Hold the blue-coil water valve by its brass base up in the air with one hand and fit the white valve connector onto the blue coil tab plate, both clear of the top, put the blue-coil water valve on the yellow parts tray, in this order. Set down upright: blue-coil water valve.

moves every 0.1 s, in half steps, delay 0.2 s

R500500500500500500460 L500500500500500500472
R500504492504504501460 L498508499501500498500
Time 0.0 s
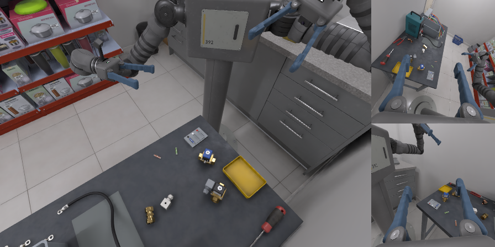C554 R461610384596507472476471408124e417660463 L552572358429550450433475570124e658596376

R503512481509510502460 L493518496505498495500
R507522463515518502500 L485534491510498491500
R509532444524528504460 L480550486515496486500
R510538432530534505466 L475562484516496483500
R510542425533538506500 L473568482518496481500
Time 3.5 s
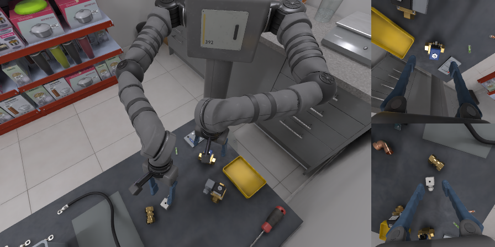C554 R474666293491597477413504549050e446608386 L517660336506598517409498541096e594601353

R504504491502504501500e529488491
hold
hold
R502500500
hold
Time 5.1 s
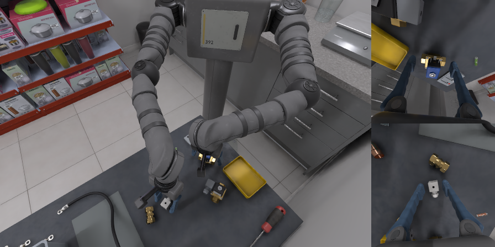C554 R475676289488598483417500556050e461606381 L516675334508598519408500540096e587608354

L500516502
hold
hold
R500502500500500500460 L500502500500500500460
R500502500500500500460 L500500500500500500460
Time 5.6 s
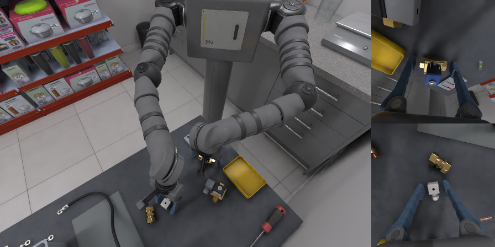C554 R475679289488598483417500556050e463608381 L516679334508598519408500540096e587611355

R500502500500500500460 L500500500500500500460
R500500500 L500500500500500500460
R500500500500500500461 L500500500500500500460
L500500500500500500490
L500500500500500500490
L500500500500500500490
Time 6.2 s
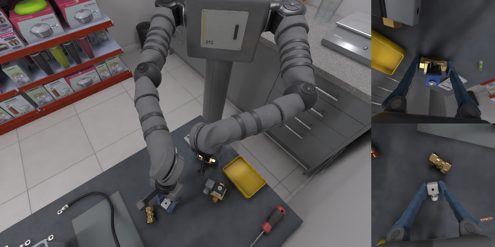C554 R475679289488598483417500556027e463608381 L516679334508598519408500540069e587611355

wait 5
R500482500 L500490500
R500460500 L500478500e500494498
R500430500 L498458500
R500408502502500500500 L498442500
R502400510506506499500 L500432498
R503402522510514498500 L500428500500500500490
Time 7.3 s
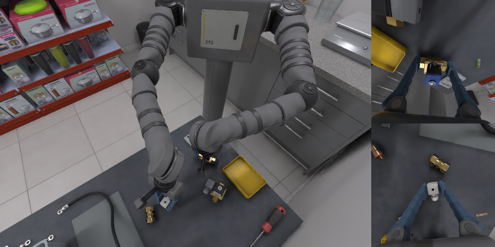C554 R475674289488598482417500556027e461605381 L516677334508598519408500540069e587610355

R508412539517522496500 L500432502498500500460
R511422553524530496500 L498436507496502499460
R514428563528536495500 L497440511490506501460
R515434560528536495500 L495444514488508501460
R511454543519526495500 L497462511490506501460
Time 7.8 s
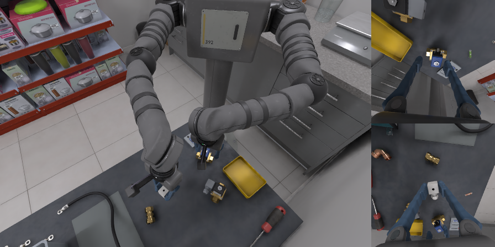C554 R477654295489599493425496566027e460594380 L516662335508598517408501540060e588602353

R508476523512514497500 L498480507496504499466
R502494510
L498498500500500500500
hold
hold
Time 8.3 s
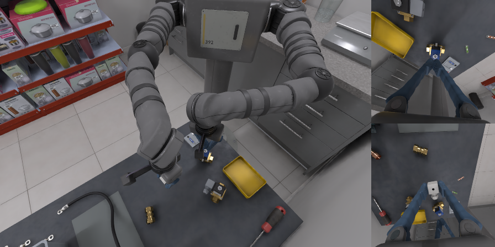C554 R478647302491599505435491575027e464587380 L515656336509599512410503543000e589597353

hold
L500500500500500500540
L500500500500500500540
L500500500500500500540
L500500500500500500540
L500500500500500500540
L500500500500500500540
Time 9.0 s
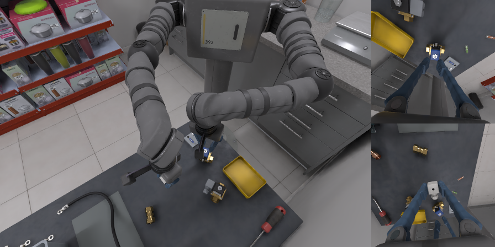C554 R478647302491599505435490575027e464587380 L515656336508599512410502543034e589597353

L500500500500500500540
hold
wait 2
L498506500502498500500
L496520499506494499500
L493540498508492500500
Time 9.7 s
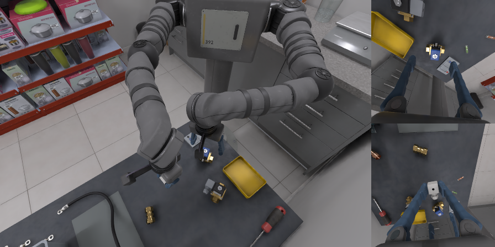C554 R478647302491599505435491575027e464587380 L515656336508599512410502543096e589597353

L493562498510490499500
L495574497510490499500
L496578499
L498574499
L500566500
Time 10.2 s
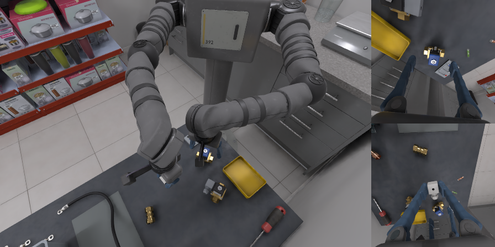C554 R478647302491599505435490575027e464587380 L514664336508598518408501538096e587602354

L500556500500498500500
L500544500
L500530500
L500516500
hold
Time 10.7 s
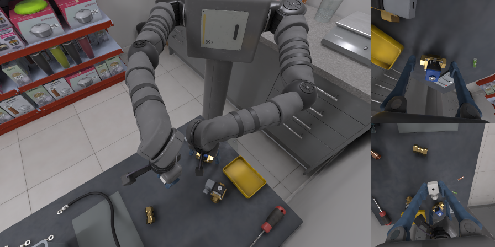C554 R478647302491599505435491575027e464587380 L514677336508598520407500536096e585610355

hold
L500500500500500500460
L500500500500500500460
L500500500500500500460
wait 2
L500500500500500500460
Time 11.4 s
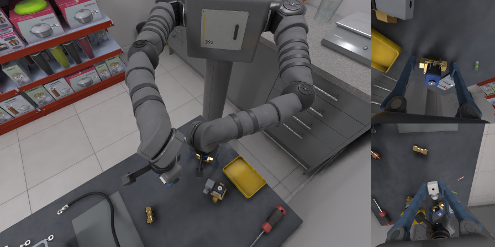C554 R478647302491599505435491575027e464587380 L514679336508598520407500536096e585611355

L500500500500500500490
L500500500500500500490
L500500500500500500490
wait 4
L500492500
L500482500
L500468500
L500454500
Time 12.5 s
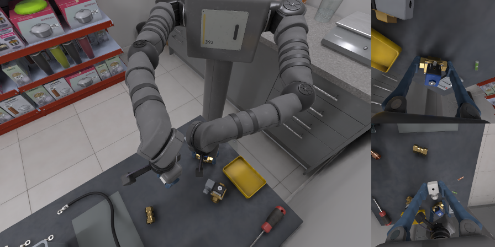C554 R478647302491599505435490575027e464587380 L514679336508598520407500536069e585611355

L500446500
L500444498
L500452498e501480498
L500462500e501486498
Le502494500
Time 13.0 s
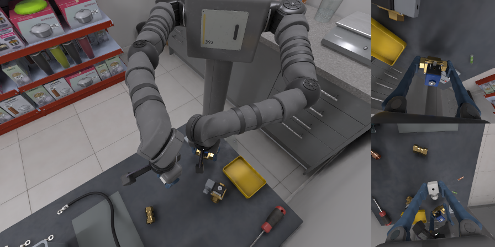C554 R478647302491599505435490575027e464587380 L514670336508598519407500536069e586606354

L500488500
hold
hold
hold
R503488512504506499500 L498482507494504501500
R506474523510514498500 L495464514486508501500
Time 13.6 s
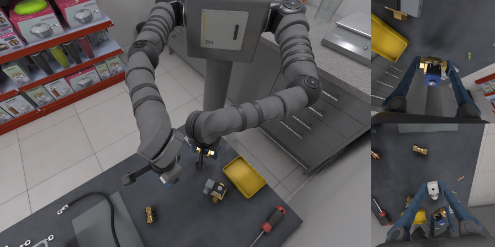C554 R478647302491599505435490575027e464587380 L514667336508598520407500536069e586605354

R510454541517524496500 L491436523478514502500
R514440554525532494500 L489416530469518502500
R516432564529538493500 L488404534466520503500
R517428568531540492500 L488400536466520503500
R518426570532540494500 L488398536465522501500
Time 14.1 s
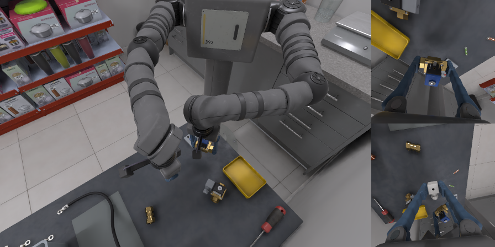C554 R479641307494599513443486581027e465584380 L512659339508599508409504542069e588600353

R518426570532540494500 L486398536465522501500
R518424570532540494500 L485398537463522501500
R518426570531542492500e488452511 L485398539464522503500
R518426570533542492500e479448516 L486398536463522501500
R518426570533542492500e470446520 L486396536463522501500
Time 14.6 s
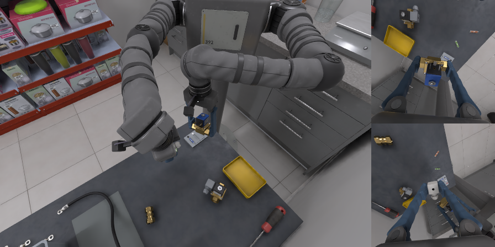C554 R483626321505594534466470589027e466575381 L510639346506598481416515553069e589584353

R518424570531540492500e463444524 L486396536463522501500e488400526
R517424568531540492500e453444528 L485398537466520503500e489400530
R517424568531542492500e446448530 L488412534469518502500
R517424568533542492500e436458533 L490430525476514502500
R517424568533542492500e429466537 L494458516
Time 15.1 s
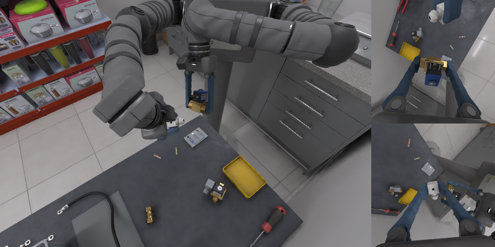C554 R487611335522584549490452587027e460564385 L507618354499590455425529560069e587565357

R519426567533540492500e421478538 L496478509494504500500
R522430564531538492500e417492538
R527440559527534493500
R536456546521528495500 L500498500
R546474536516520496500
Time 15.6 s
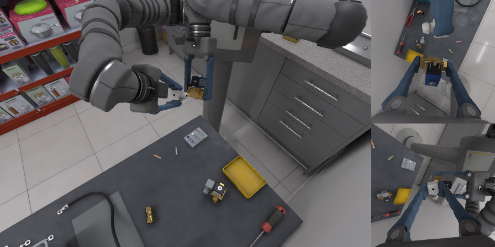C554 R491596348541571557511434575027e445558392 L506609357495584446429535561069e586557360

R549490523509512496500
R542500512505506497500
R528504505
R517506502
R508502500
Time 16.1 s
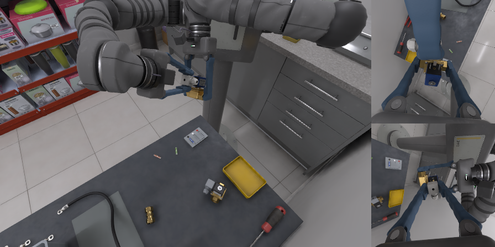C554 R499590355551564557519427566027e437561395 L506609357496584446429535561069e586557360

hold
hold
hold
R496506507
R491510513500502500500
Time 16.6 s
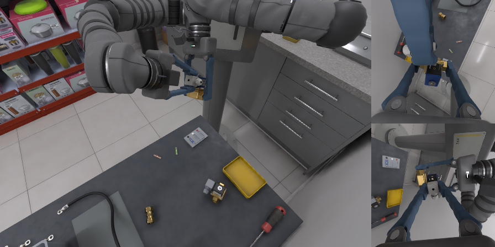C554 R501591355551564557519426565027e437562394 L505609357496584446429535561069e586557360

R488514517
R488516517
R493514514
R499510511
R504508507
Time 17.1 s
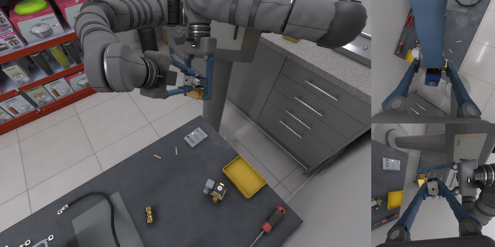C554 R499593358552564557519426565027e433564396 L506609357496584446429535561069e586557360

R506506507
R508506506
R510508506
hold
R509506502
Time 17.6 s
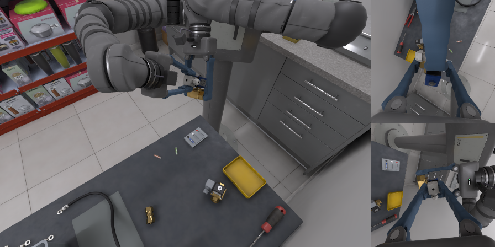C554 R500594359552564557519426565027e431565397 L506610357496584446429535561069e586557360

R505504503
R503502505
R501504504
R499506504
R500506500
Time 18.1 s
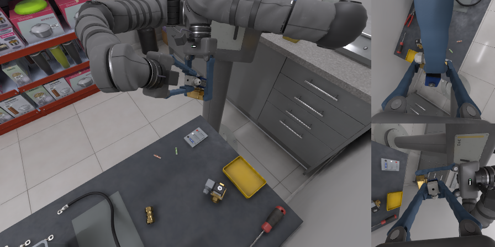C554 R501595359552564557519426565027e431565397 L506610357496584446429535561069e586557360

R502506500
hold
R504502501
hold
hold
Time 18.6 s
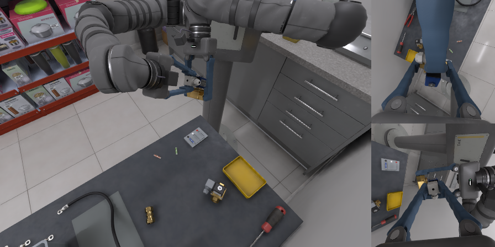C554 R500595359552564557519426565027e431566397 L506610357496584446429535561069e586557360

hold
R498498499
R495494495500502500500
R496488493494508500500
R501482489487514499500
R509480487485516500500
R517480485485514500500
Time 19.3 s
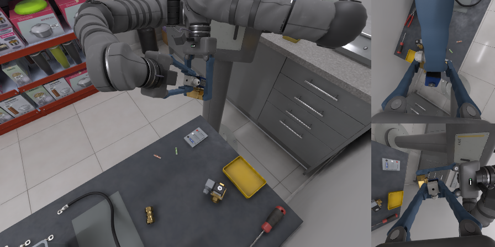C554 R500594358553564555520427566027e431565397 L505609357496584446429535561069e586557360

R515486488
R510492491
hold
hold
R502500500500502500500
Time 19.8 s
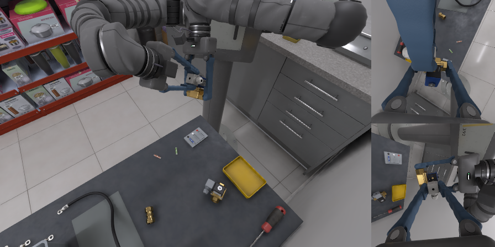C554 R502591356557568546525432569027e428564399 L506609357496584446429535561069e586557360

hold
hold
hold
hold
R494504508
R487508516
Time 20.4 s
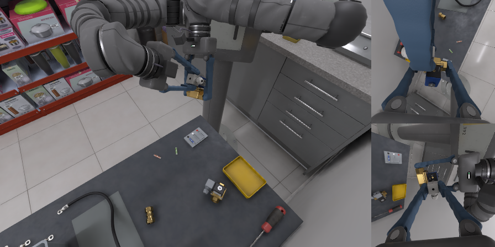C554 R503591356557568545526432569027e428564399 L505609357496584446429535561069e586557360

R483510521
R483512521
R489510515500498500500
R499510511
R504508507
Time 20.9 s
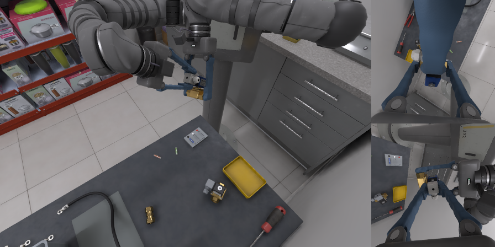C554 R500593359558568545526432569027e425566401 L505609357496584446429535561069e586557360

R508508506
R507506504
R505506503
R504504501
R504502501
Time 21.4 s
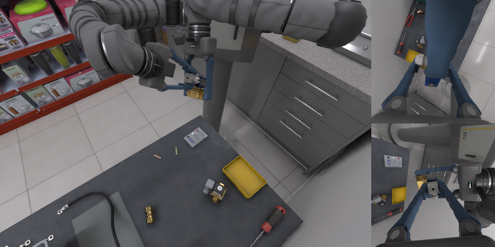C554 R501594360557568546525432569027e423566402 L506609357496584446429535561069e586557360

hold
R503502503
R501502504
R499504502
R500504500
R501504498
hold
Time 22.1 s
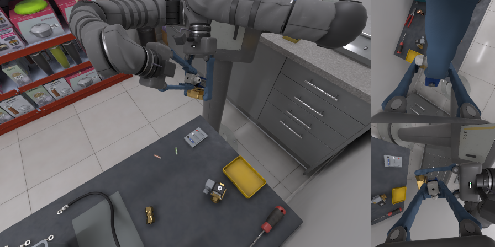C554 R501594361557568546525432569027e423567402 L506609357496584446429535561069e586557360

R502502501
R502502501
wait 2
R502504501
R504506501
R504510501
R506514499
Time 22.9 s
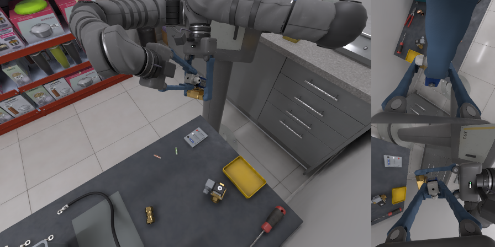C554 R501594361557568546525432569027e423567402 L506610357496584446429535561069e586557360

R506516499
R506518499
hold
hold
hold
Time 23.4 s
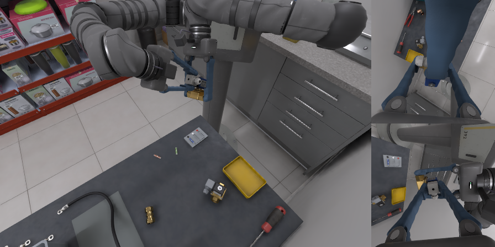C554 R501595360557568546525432569027e423568401 L506610357496584446429535561069e586557360

hold
R500500500
R499492502499502502519
R497490503
hold
hold
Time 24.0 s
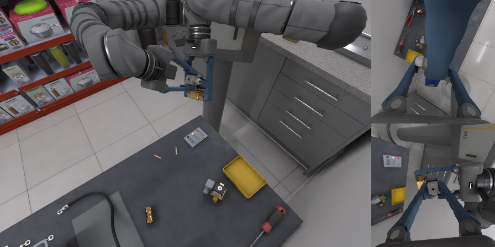C554 R501595361557568546525432569027e423567401 L506610357496584446429535561069e586557360

hold
hold
R500498500
R492490494
R482478484501500498500
R467470477503502495500 L500500500
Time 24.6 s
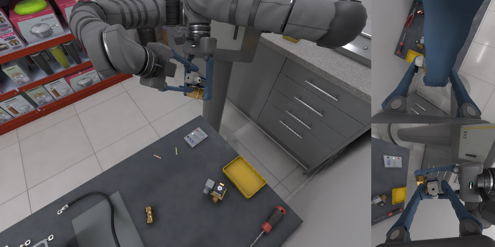C554 R501594361557568545526432569046e423567402 L505609357496584446429535561069e586557360

R458468473506508492540 L500502498498498500500
R457480476514514488540 L498504499498494500500
R458496482518520483540 L495508497496492499500
R460514487524524480540 L493510496496490499500
R463524493527528477537 L493512496494488500500e479490507
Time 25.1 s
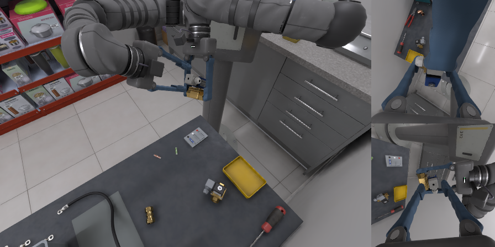C554 R496590357560566546525430567046e423566402 L505610357496584446428535560069e585557360

R467528498529530474500 L493512496494488500500e478486510
R467532500531530474500 L493512496494488500500e478484512
R468534502531530474500 L493512496494488500500e478488510
R470534503531530474500 L493514496496488501500e477494508
R472536505531530476500 L491514496496488501500e475494508
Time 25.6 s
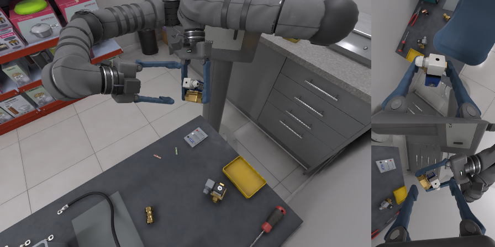C554 R488594355579545542524415546090e414577407 L504613356501582442424538552069e581555362

R475536506531530476500 L493514496496488499500e476492510
R477536508533530475500 L493512496494488500500e474488513
R478536512533530475500 L493512496494488500500e474488513
R482536511533530475500 L493512496494488501500e474492511
R485536512533530477500 L493514496494488500500
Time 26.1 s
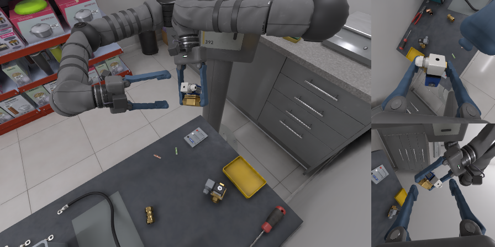C554 R482601356592522532515404522090e404590417 L502616355506580440420540544069e576554364

R487536514533528477500 L493514496494488500500
R489534515534528479500 L493512496494488500500
R494534516534528479500 L491514496496488499500
R496532516536528479500 L491514496496488501500e474496511
R498530515536528479500 L491514496496488499500e472492513
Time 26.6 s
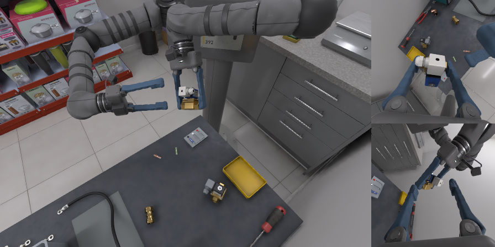C554 R479608359599500514500400497090e397600430 L501619353512577437416542535069e570553366

R500528515536528479500 L493512496494488500500e473490515
R501526514536528479500 L493512496494488500500e472496513
R503524514536528481500 L493512496494488501500e474500511
R505522511536528481500 L493514496494488501500
R506520509536528481500 L493514496496488499500
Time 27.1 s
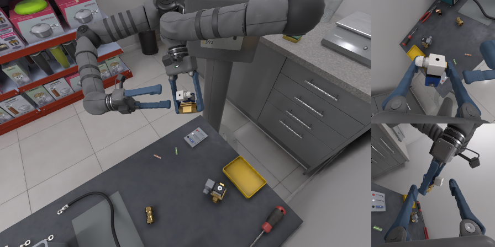C554 R479614362598484492483405474090e392605444 L499622352518574435414543526069e564553368

R508518508536526481500 L493514496496488499500
R510516506537526482500 L493512496496490499500
R519510501531522486500 L493510498494492501500
R532504494526518489500 L495508497496492501500
R548498484
